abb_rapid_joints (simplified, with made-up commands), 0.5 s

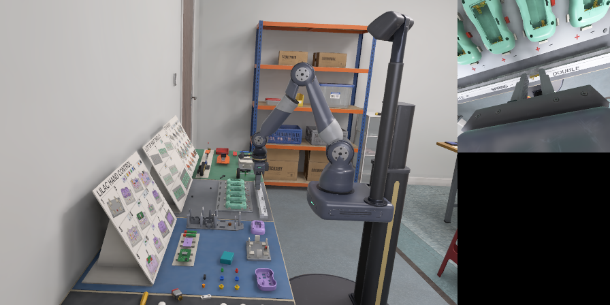R joints 14 35 111 0 35 -14, 397 -82 31, -1 0 -100, 0 -100 0, 25. Torso joints 469. Base. Camera 542 1524 582, 0 -97 -24, -100 -1 4
MoveAbsJ [13.7,35.1,110.7,0.2,34.7,-13.8], v10, fine, tool0;
g_MoveTo 25.3;
Set_torso [469.2];
Set_base [0.0,0.0,0.0];

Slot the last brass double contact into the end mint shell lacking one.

MoveAbsJ [13.8,35.5,110.8,0.1,34.3,-13.8], v10, fine, tool0;
g_MoveTo 22.3;
